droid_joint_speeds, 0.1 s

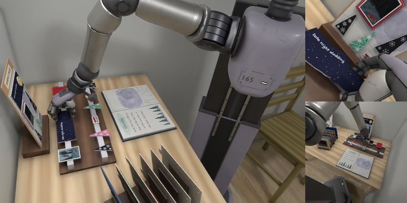R joints 125 45 -50 102 -43 34 43, 259 -574 42, 0 0 -100, 64 -77 0, 38, tips 13 13 104, 20 64 105, 5 65 105, -9 34 54. Torso joints 836. Base. Camera 764 -127 623, -77 -20 -61, -33 94 11

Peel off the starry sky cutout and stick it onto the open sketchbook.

[0.07, -0.04, -0.06, 0.04, -0.05, -0.01, 0.04, 0.55, 0.000, 0.000, 0.000, 0.000, 0.000, 0.000, 0.000, 0.000, 0.000, 0.000, 0.000, 0.000, 0.000, 0.000, 0.000, 0.00]
